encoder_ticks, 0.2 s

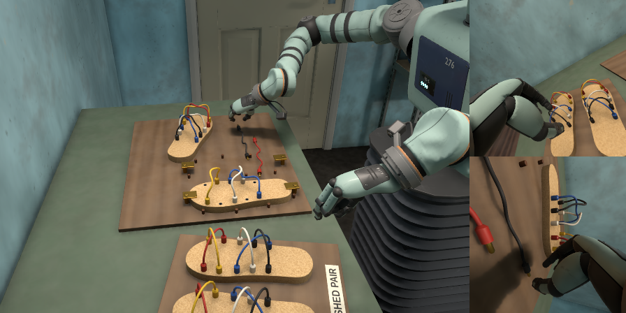R joints 58 64 -66 116 56 -109 91, 509 -308 49, 4 -57 -82, 100 4 2, 12, tips 13 22 104, 13 57 106, 6 37 62. L joints 10 86 5 139 71 -78 99, 445 311 208, 27 -19 -94, -94 -24 -22, 15, tips 13 -20 104, 13 -59 105, 6 -37 63. Torso joints 221. Base. Camera 650 759 632, -10 -82 -56, -99 12 0
2702,2779,1293,3373,2680,810,3082,12,13,22,104,13,57,106,6,37,62,2166,3027,2102,3630,2858,1164,3171,15,13,-20,104,13,-59,105,6,-37,63,221,0,0,2048

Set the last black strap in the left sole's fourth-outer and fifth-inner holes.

2703,2777,1293,3372,2682,805,3082,12,12,21,104,13,57,106,6,37,62,2167,3027,2101,3631,2857,1163,3172,15,13,-20,104,13,-59,105,6,-37,63,221,0,0,2048
